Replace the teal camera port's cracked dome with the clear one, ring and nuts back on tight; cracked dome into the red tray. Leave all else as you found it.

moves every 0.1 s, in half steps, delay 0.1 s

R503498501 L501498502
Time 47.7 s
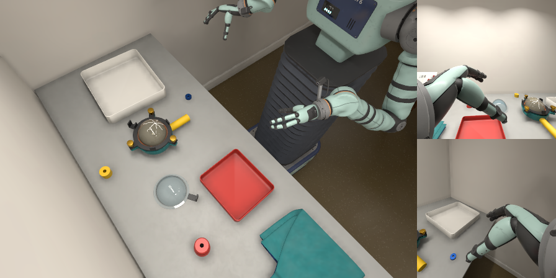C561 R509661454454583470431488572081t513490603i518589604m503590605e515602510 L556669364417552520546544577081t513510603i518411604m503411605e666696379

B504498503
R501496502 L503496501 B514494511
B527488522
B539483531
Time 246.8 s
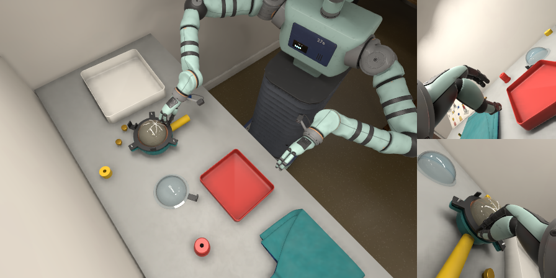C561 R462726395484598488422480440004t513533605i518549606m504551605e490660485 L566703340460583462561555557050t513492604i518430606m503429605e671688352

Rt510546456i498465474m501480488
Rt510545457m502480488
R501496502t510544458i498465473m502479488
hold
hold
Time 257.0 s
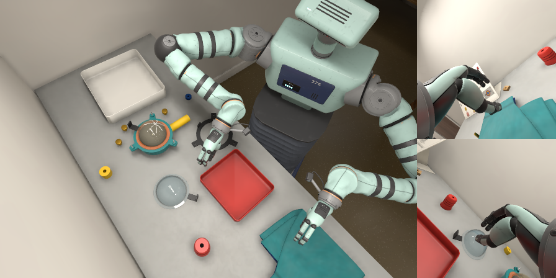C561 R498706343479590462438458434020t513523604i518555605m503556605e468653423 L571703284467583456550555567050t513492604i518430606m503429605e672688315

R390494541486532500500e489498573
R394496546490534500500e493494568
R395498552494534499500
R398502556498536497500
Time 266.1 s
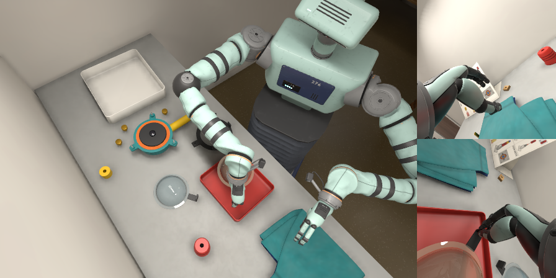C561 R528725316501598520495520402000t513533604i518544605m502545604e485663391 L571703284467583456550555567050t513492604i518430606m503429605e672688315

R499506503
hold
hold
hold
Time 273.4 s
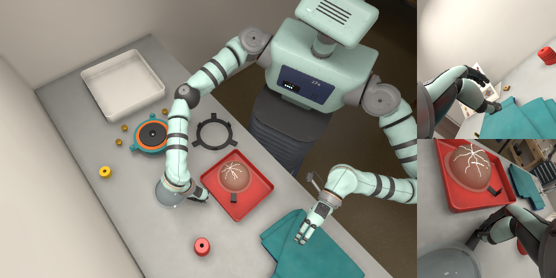C561 R492740321481598506594520472004t512530604i517546606m504547606e484682394 L571703284467583456550555567050t513492604i518430606m503429605e672688315

Rt502517493i499488495m500495497
Rt505533481i498479488m501491494
Rt507542471i498472482m501486492
Rt507540472
Ri497472482m500486492
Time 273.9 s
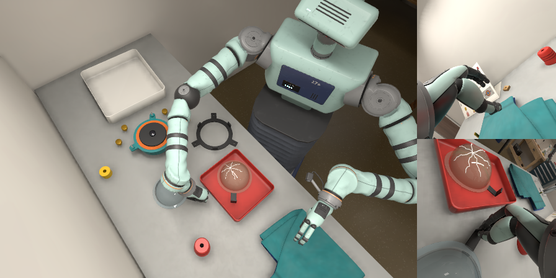C561 R492740321481598506594520472000t513532604i518544605m504545604e484682394 L571703284467583456550555567050t513492604i518430606m503429605e672688315

hold
hold
R501482502499500503500
R501468502502500506500
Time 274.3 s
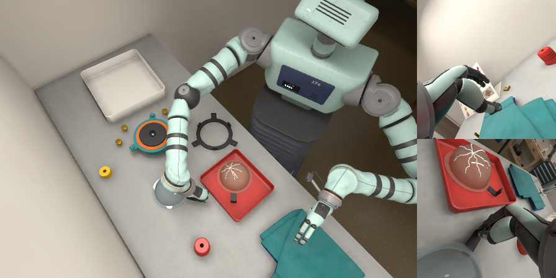C561 R492740321481598506594520472000t513532604i518543605m504544604e484682394 L571703284467583456550555567050t513492604i518430606m503429605e672688315

R502454503e498468494
R502448503
R502456503
R502470503
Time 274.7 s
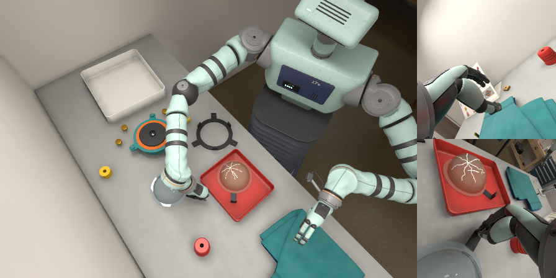C561 R492731321478597506593522472000t513532604i518543605m504544604e483676394 L571703284467583456550555567050t513492604i518430606m503429605e672688315

R499482503
R499488503501498502500
hold
hold
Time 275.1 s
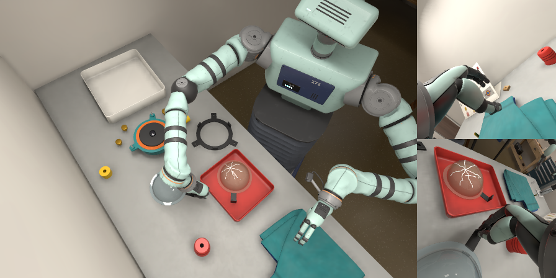C561 R492727321478597506593523472000t513532604i518543605m504544604e482674394 L571703284467583456550555567050t513492604i518430606m503429605e672688315

hold
R499470503500510500500
R491446508500522500500
R469448529497536499500
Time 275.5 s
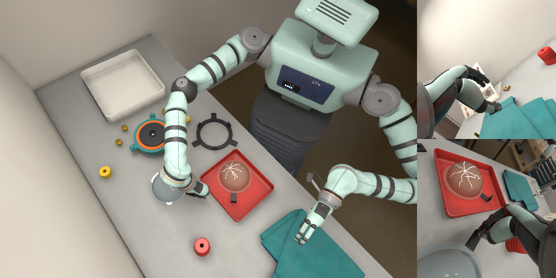C561 R492725321478597507593523470000t513532604i518543605m504544604e482673395 L571703284467583456550555567050t513492604i518430606m503429605e672688315

R446462549499548498500
R431478562499554498500
R425488564498554497500
R423492565498554497500
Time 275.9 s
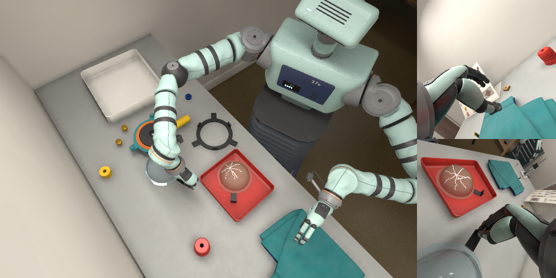C561 R482717330482598513577522440000t513532604i518543605m504544604e472667409 L571703284467583456550555567050t513492604i518430606m503429605e672688315

R425492564499554498500e474480579
R426492565499554498500e480478574
R426494565499554498500e487482572
R428496561499552498500e493484563
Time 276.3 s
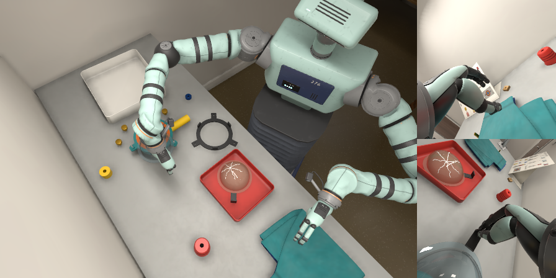C561 R465716344491598516547519414000t513532604i518543605m504544604e466664428 L571703284467583456550555567050t513492604i518430606m503429605e672688315

R436500556499546498500
R455506541500532500500
R475514524501518502500t506540471m500487493
R490514510501508502500
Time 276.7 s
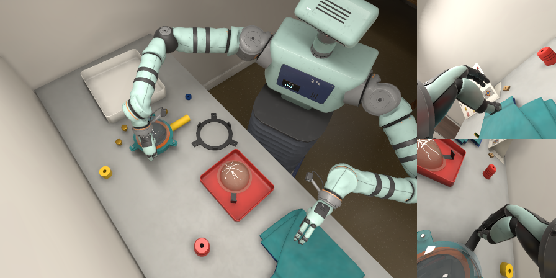C561 R452717356498599517516517403000t513532604i518543605m504544604e465661441 L571703284467583456550555567050t513492604i518430606m503429605e672688315

R498510504
R503504501
R503500501500500500500
hold
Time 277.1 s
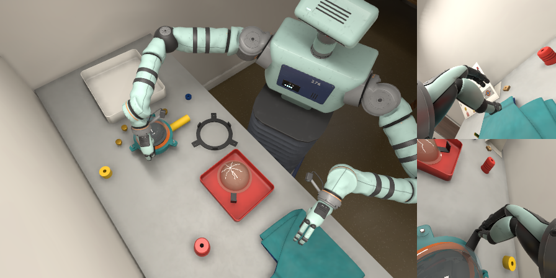C561 R450720357498598517512517402000t513533604i518543605m505545605e465662442 L571703284467583456550555567050t513492604i518430606m503429605e672688315

hold
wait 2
R504496499
hold
R506496501
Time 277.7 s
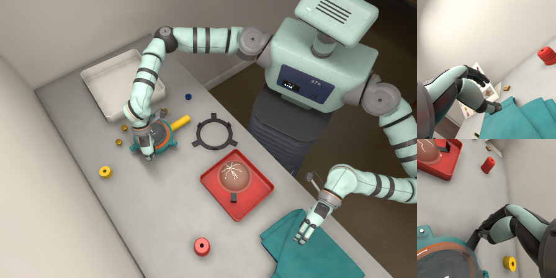C561 R450720357498599517512517402000t513533604i518543605m505545605e465662442 L571703284467583456550555567050t513492604i518430606m503429605e672688315

hold
R501496502
hold
R504500502
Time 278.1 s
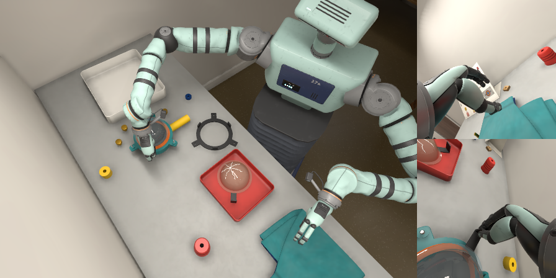C561 R450720357498599517512517402000t513533604i518543605m505545605e465662442 L571703284467583456550555567050t513492604i518430606m503429605e672688315

R508508504
R509514506503500501500
R505518504
R504516502
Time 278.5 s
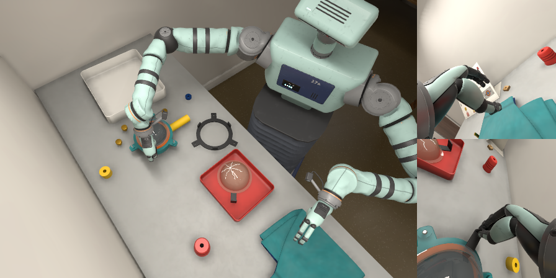C561 R451722357498598518512518402000t513533604i518543605m505545605e465662442 L571703284467583456550555567050t513492604i518430606m503429605e672688315

R501512502
R501508502
R501504502
Rt508540471i497473482
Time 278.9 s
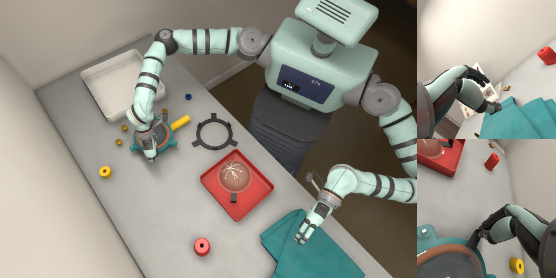C561 R451726357498598518512518402000t513533604i518543605m505545605e465664441 L571703284467583456550555567050t513492604i518430606m503429605e672688315

hold
hold
hold
Rt503523489i498485493m499493496
Rt499500500i500499500m500499500
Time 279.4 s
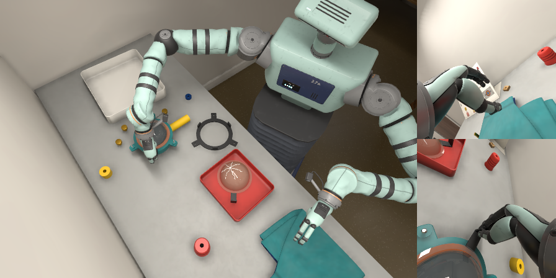C561 R451727357498598518512518402000t513533604i518543605m505545605e465664441 L571703284467583456550555567050t513492604i518430606m503429605e672688315

R503498501t500499500i500501500m500501500
Rt500499500i499502500m501502500
Rt500499499i499502499m501503499
Rt500499499i500503500m501503500
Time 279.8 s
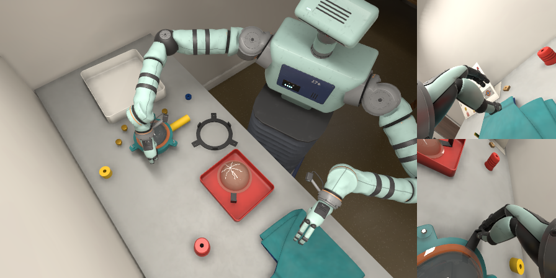C561 R451727357498598518512518402004t513529604i518545605m505546605e465664441 L571703284467583456550555567050t513492604i518430606m503429605e672688315

Rt500495500i500509500m500506501
Rt500494500i500508500m499506500
Rt500497501i500505500m498504500
R502496503i500502500m498502500
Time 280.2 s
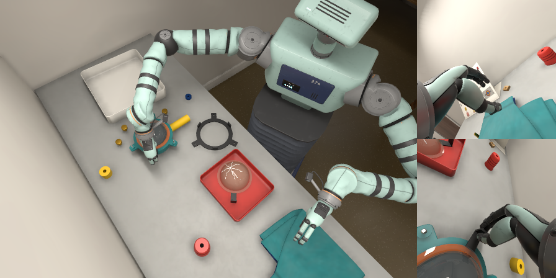C561 R451727357498598518512518402013t513526604i518552605m505551605e465664441 L571703284467583456550555567050t513492604i518430606m503429605e672688315

hold
R501496502
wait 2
R501474502
R501448502
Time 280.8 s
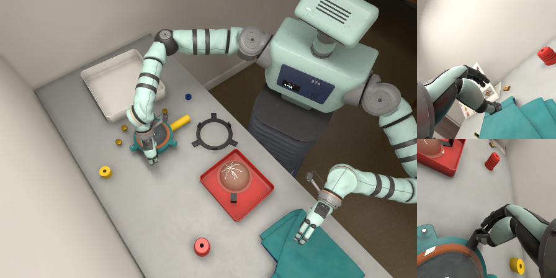C561 R451727357498598518512518402016t513525605i518554605m503553605e465664441 L571703284467583456550555567050t513492604i518430606m503429605e672688315

R504428502
R504418502
R501432502
R502456499
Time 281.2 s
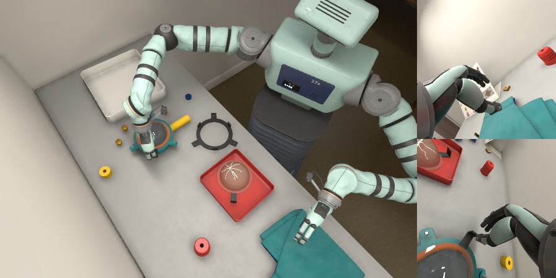C561 R451715358498598518512518402016t513525605i518554605m503553605e465659443 L571703284467583456550555567050t513492604i518430606m503429605e672688315

R502476499
R501490502
hold
hold
